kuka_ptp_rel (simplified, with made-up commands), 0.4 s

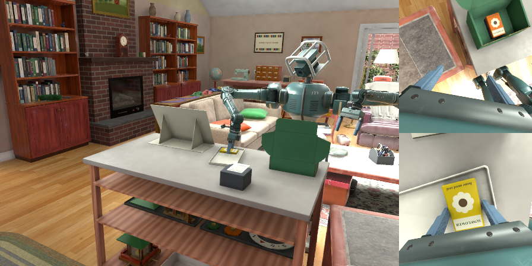R joints 98 64 -120 104 79 -72 127, 433 -374 19, 3 -18 -98, -99 -11 -1, 74. L joints 132 81 -117 134 98 -76 18, 367 266 212, 30 -20 -93, -56 -83 -1, 100. Torso joints 355. Base. Camera 2139 258 608, -86 -43 -26, -45 89 2

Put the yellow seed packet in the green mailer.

R: GRIP(66.4)
